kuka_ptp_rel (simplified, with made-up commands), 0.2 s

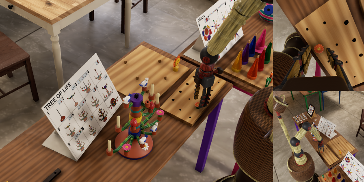R joints -18 1 48 111 1 19 -53, 393 117 81, 0 0 -100, 94 -34 0, 50. Torso joints 267. Base. Camera -285 1311 1387, 49 -53 -69, -71 -71 4

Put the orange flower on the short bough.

PTP_REL {A1 0.03, A2 2.14, A3 1.49, A4 -1.28, A5 -0.45, A6 -2.65, A7 0.40}
